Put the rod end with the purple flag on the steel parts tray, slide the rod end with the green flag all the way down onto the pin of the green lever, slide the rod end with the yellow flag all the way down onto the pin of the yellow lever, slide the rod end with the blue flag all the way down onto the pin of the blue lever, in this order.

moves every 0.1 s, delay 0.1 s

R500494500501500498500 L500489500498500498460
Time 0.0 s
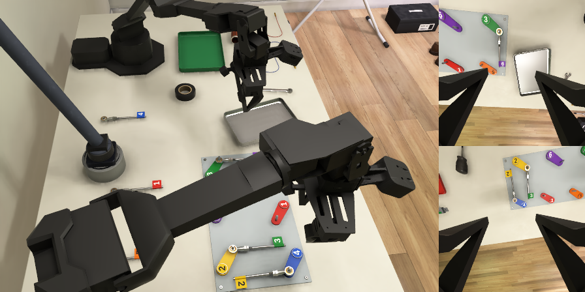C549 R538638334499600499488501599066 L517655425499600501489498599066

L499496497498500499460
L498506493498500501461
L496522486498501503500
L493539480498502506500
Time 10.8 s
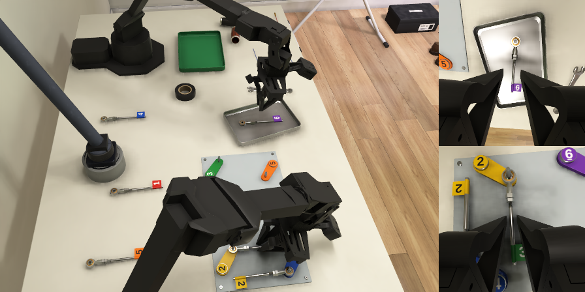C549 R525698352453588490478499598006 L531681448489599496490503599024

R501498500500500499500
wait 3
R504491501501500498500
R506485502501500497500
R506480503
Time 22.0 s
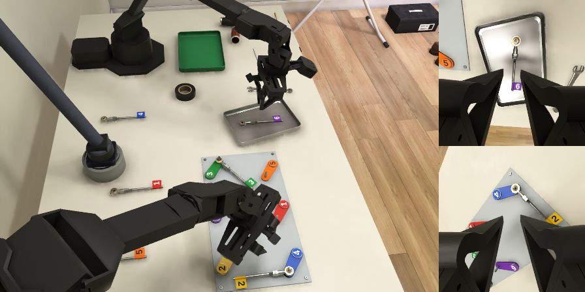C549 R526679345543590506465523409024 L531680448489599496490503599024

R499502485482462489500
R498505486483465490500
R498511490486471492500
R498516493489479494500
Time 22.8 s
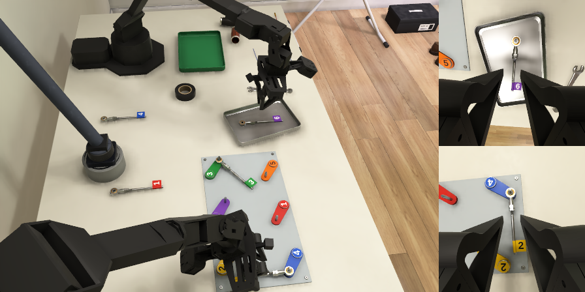C549 R525687339551585508523495403024 L531680448489599496490503599024

hold
hold
R500505501
R498511502500499499500
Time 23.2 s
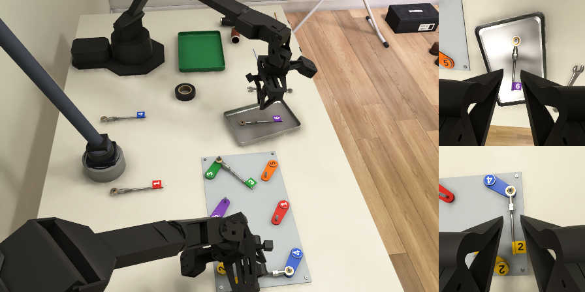C549 R525688339551585508523495403024 L531680448489599496490503599024

R497518502
R496522503499497500500
R498521502
R499516502
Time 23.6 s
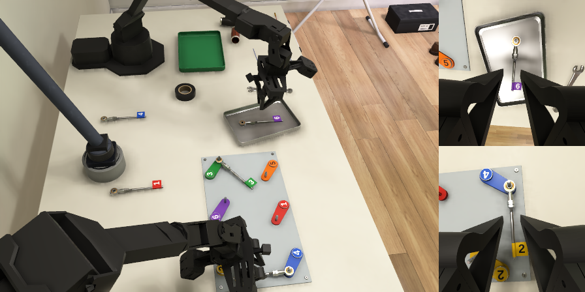C549 R524694339551585508523495403024 L531680448489599496490503599024

R499510501
hold
hold
R499500501500499500476
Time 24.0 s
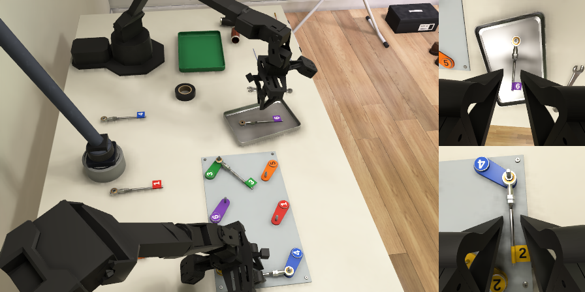C549 R524697339551585508524495403024 L531680448489599496490503599024

hold
hold
hold
hold
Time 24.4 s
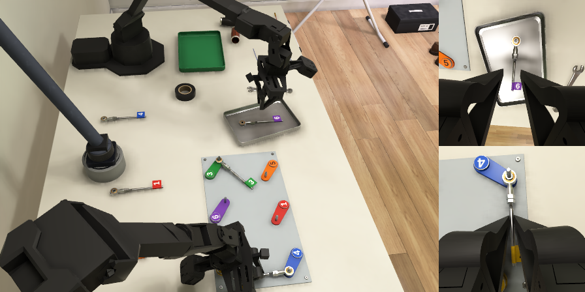C549 R524697339551586508524494403005 L531680448489599496490503599024

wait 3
R502495502501500499500
R504490503501500498500
R504486503
R504483504
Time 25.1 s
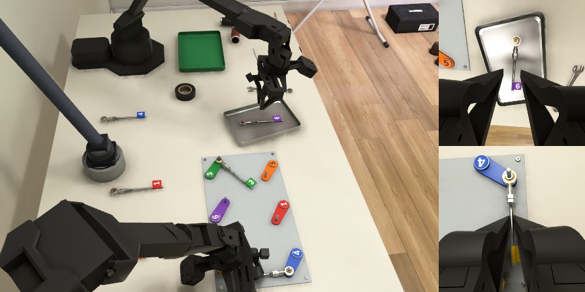C549 R524696339551586508525493404005 L531680448489599496490503599024

R504481504
R504481504
R505480504
R505478504503502497500
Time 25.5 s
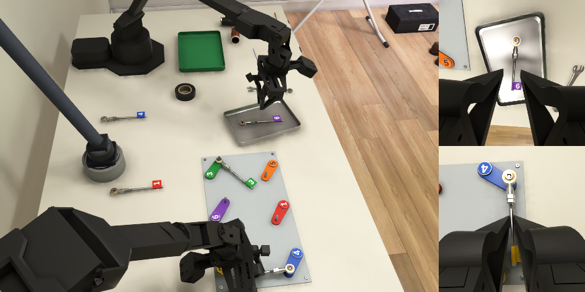C549 R524693339551586507525493403005 L531680448489599496490503599024

R505472506503504498500
R503465510503508498500
R498464520504516501500
R490468529505526504500
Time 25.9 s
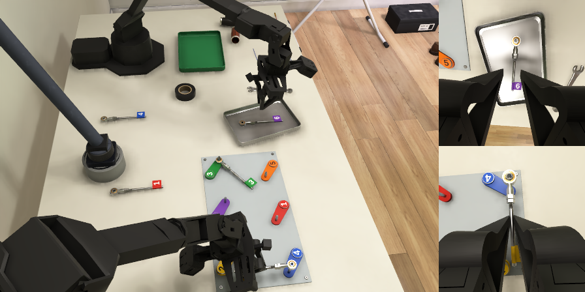C549 R524686340551586503517494402005 L531680448489599496490503599024

R482475539506534505500
R474484544504539505500
R465491546502541503500
R458496545500540500500
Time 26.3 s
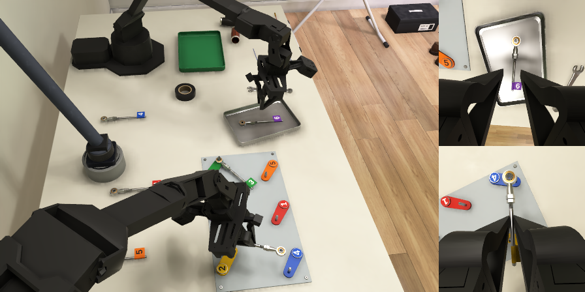C549 R516681352544589487474499403005 L531680448489599496490503599024

R456503540499536497500
R459508533498530496500
R470515522498521496500
R482518513499512498500
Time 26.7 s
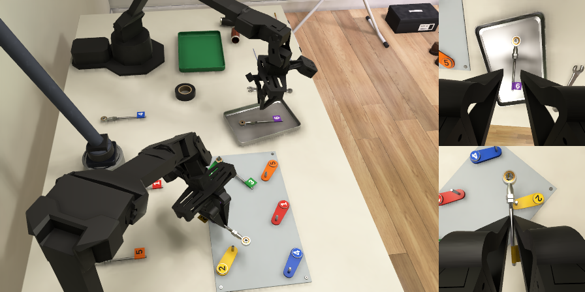C549 R502684362539587469441498419005 L531680448489599496490503599024

R492516507
R498510506501502499500
R500505505
hold
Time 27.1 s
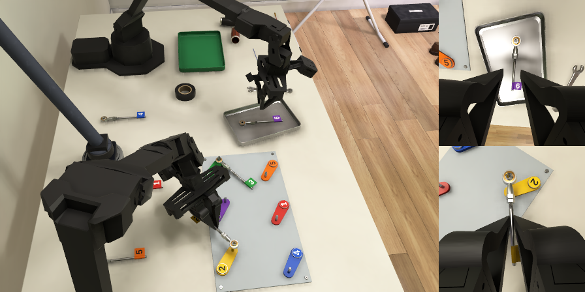C549 R500689363538586466437497423005 L531680448489599496490503599024

hold
hold
R502498507
R502498510502499498500
R502497511
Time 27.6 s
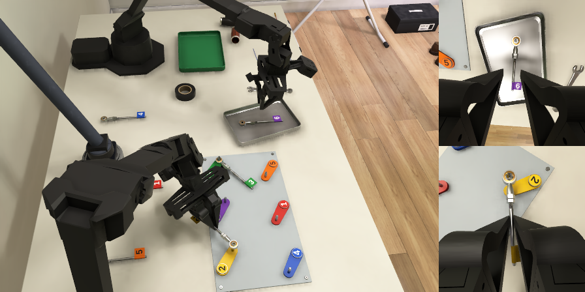C549 R500690363538586466437497423005 L531680448489599496490503599024

hold
hold
R502495507503500499500
R502496506503500499508
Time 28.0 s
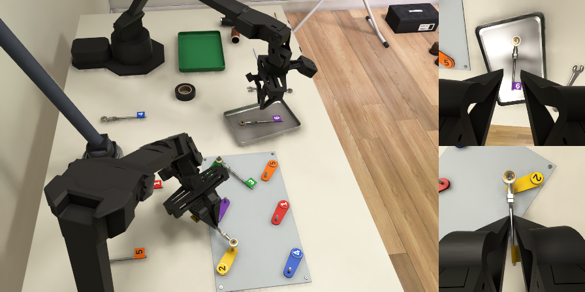C549 R500690364538586467437498422005 L531680448489599496490503599024

R501499503502501500500
R501502499
R501504498501501500500
R502504497
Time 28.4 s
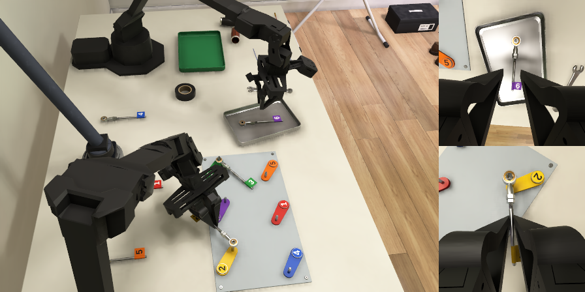C549 R500690364538587468437499422005 L531680448489599496490503599024

R503501498
R503497500501500499500
R502497502
R500498504
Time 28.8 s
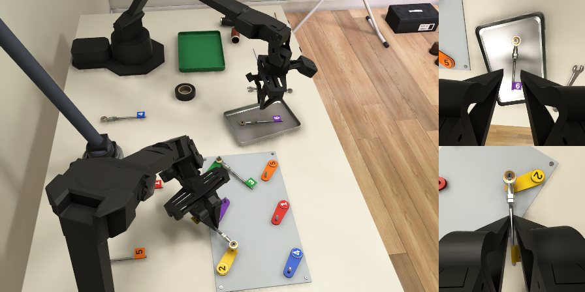C549 R500691364538587467437499423005 L531680448489599496490503599024

R498499505
hold
R500497504
R503495501
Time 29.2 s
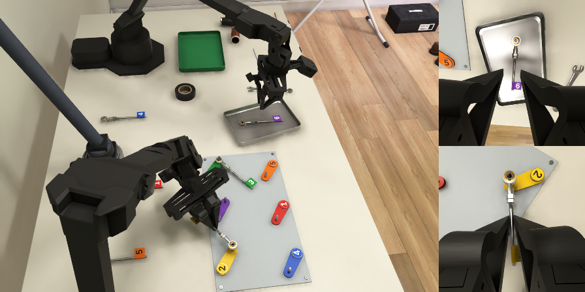C549 R500692364538586467436498423005 L531680448489599496490503599024

R504495500
R505496499
R503497501
R501498503501500500500
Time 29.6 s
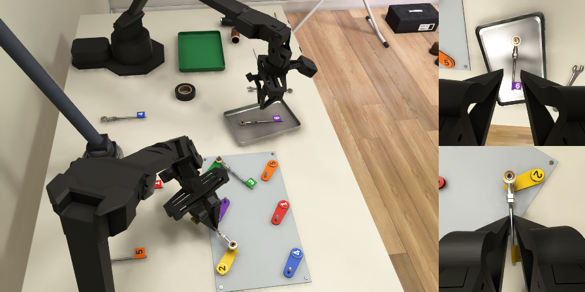C549 R500692364538586467436499423005 L531680448489599496490503599024

R500499505
R499499505
R501498504
R503496502502499499500
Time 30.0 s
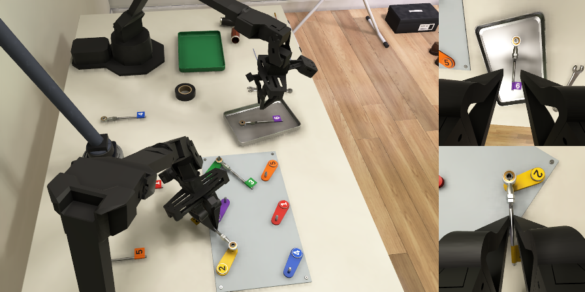C549 R500693364538586467436498423005 L531680448490599496490503599024

R505496501
R505496500
R503497501
R502498503501500499500
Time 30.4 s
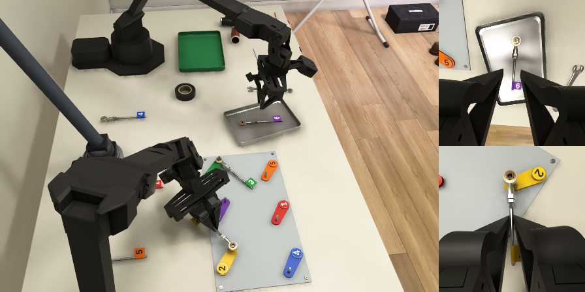C549 R500693364538587467437498423005 L531680448490599496490503599024

R501498504
hold
hold
hold
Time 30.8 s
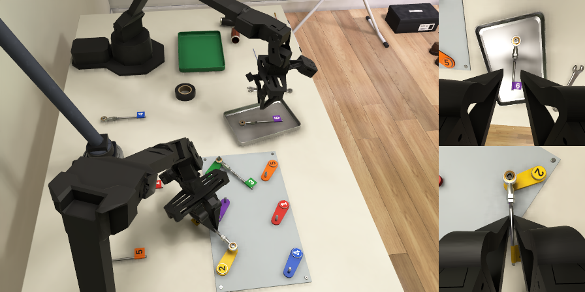C549 R500693364538586467437498423005 L531680448490599496490503599024

R501500502501500500490
R501503501501500501500
R501506500
R501508500501499502500
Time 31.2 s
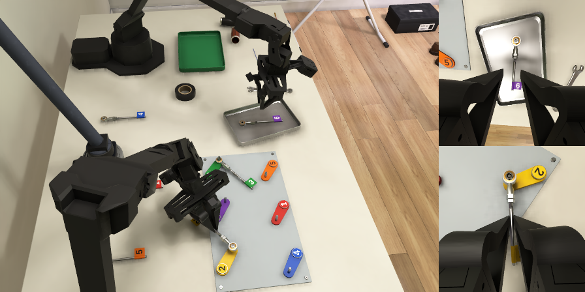C549 R500694364537587467436498423005 L531680448490599496490503599024

R500508500
R500507500
hold
hold
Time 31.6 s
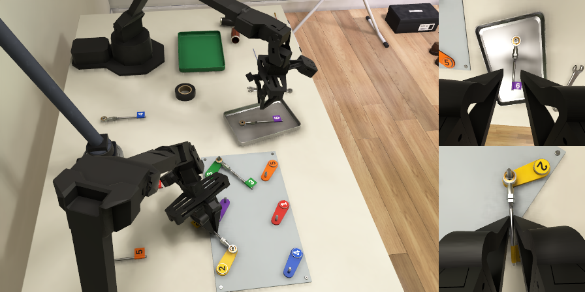C549 R500697364536587467437497423005 L531680448490599496490503599024

hold
R501500500500500500500
R501500500500500500519
hold
R501499500
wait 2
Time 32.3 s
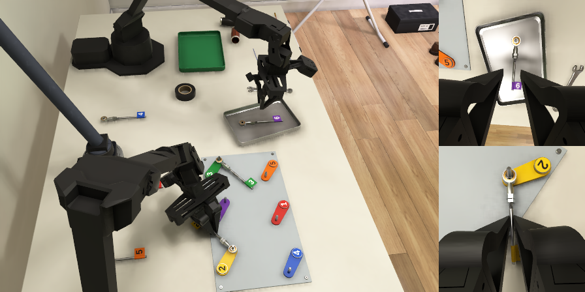C549 R500697364536587467437497423005 L531680448490599496490503599024

R501499501501500500500
hold
hold
hold
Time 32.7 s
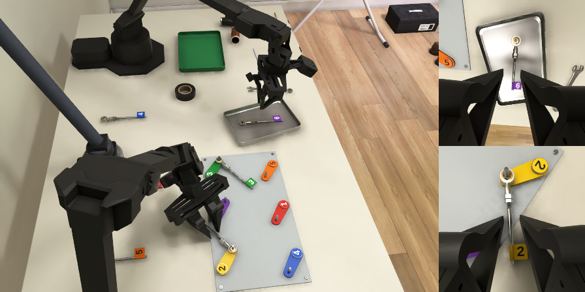C549 R499697363536587466436496423022 L531680448490599496490503599024

R503488504 L492483494498500499500
R503477505503500499500 L479482490497501501500
R504461505503501499500 L460477482495502504500
R504449505 L444471475493503505500
R503450504 L432469473492503507500
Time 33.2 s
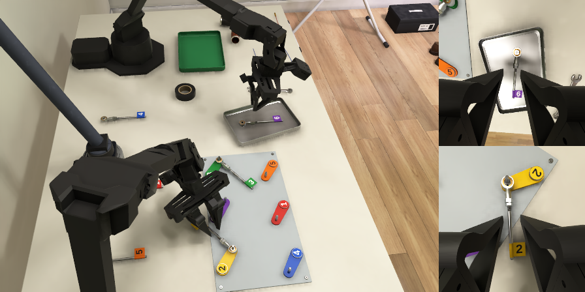C549 R500690363535587466436495423024 L522679444484598494490504599024

R502458504 L424471476492503508500
R502470504 L420476483492503509500
L418480489493502509500
L417484495494501510500
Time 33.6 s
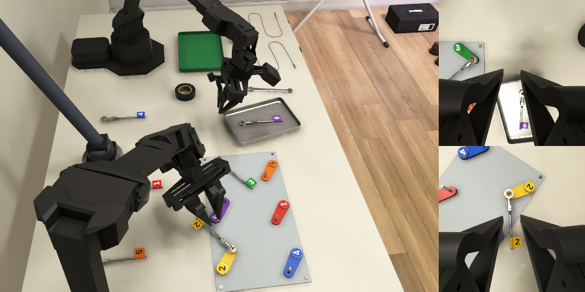C549 R500682363535587466436496423024 L497675438472595490493509599024

L416487500495500510500
L416489505496500511500
L416492510497499511500
L416497515498499511500
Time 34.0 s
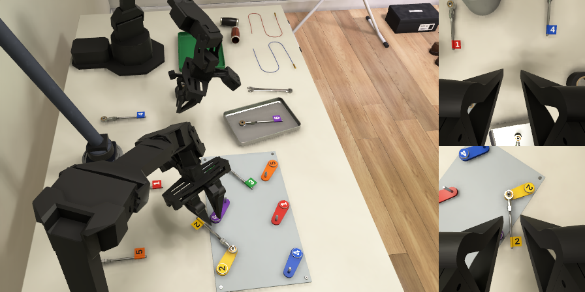C549 R500682363535587466436496423024 L470674438459591488492509599024

L418502520499498511500
L423508524500498510500
L431513527501497510500
L446520524501497508500
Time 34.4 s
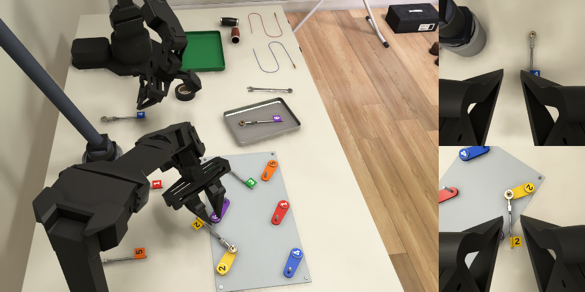C549 R500682363535587466436496423024 L444679445448585489489506599024

L461524519501498506500
L477521512
L489516505
hold
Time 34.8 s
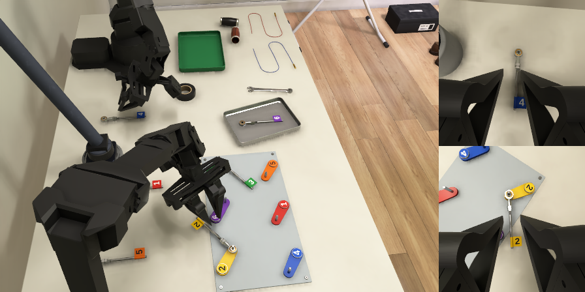C549 R500682363535587466436496423024 L434686450444582490488504599024

L498505500
hold
hold
L500502500
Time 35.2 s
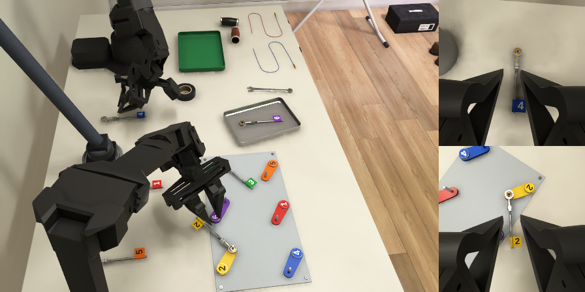C549 R500681363535587466436496423024 L434688451444582490487504599024

L500506501
L500513503500501500500
L501518505
L501520505
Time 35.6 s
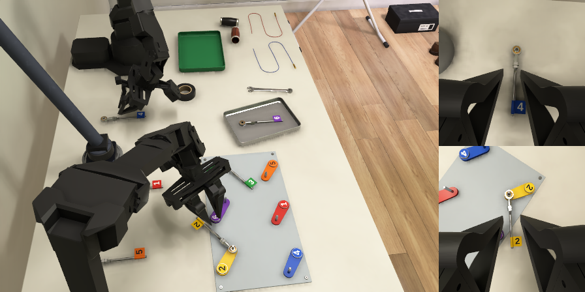C549 R500681363535587466436496423024 L434691452444582491489503599024

L501520503500500500500
L500516501
L500512500
hold
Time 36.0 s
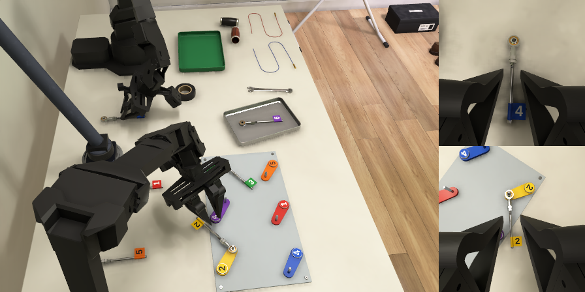C549 R500681363535587466436496423024 L434697453444583491489503599024

hold
hold
L499500499499500500476
hold
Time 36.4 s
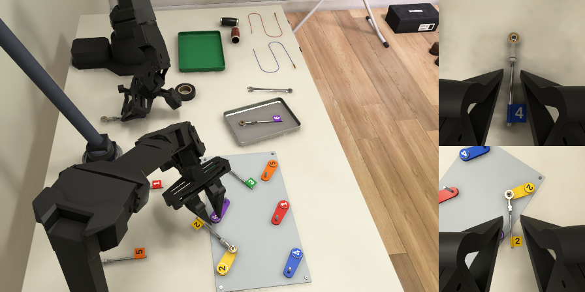C549 R500681363535587466436496423024 L434698453444583491489503599020

hold
hold
hold
hold
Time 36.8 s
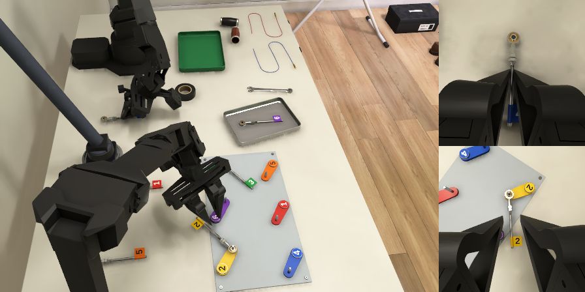C549 R500681363535587466436496423024 L434698453444583491489503599004

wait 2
L500492497
L501484496498500500500
L502471495498500499500
L505458491496499498500
L512450482496498498500
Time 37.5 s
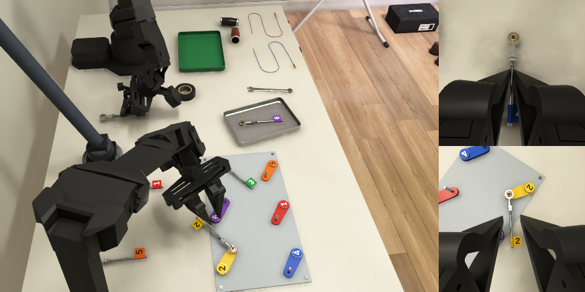C549 R500681363535587466436496423024 L434693453444582492489502599004

L520450472496496499500
L533458459497493499500
L545469448497490499500
L554481442498488500500
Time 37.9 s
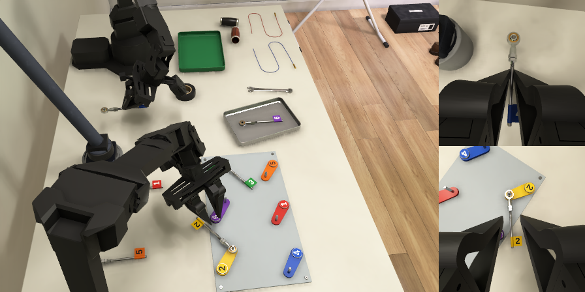C549 R500681363535587466436496423024 L442681443445583487482503598004

L560490440498487500500
L560499443498487500500
L556507449498488500500
L545516460497490499500
